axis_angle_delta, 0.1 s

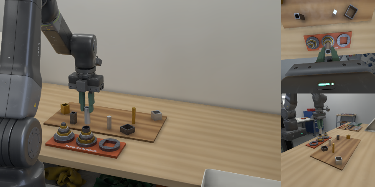R 499 2 941, 1 0 -100, 0 -100 0, 19. Base. Camera -599 -496 1476, 90 25 -37, 28 -96 3

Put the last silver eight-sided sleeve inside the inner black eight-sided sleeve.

position: -0.8 0.1 -0.4; rotation: 0.26 0.84 -0.47 0.3; gripper: 1.0
base: 0.0 0.0 0.0
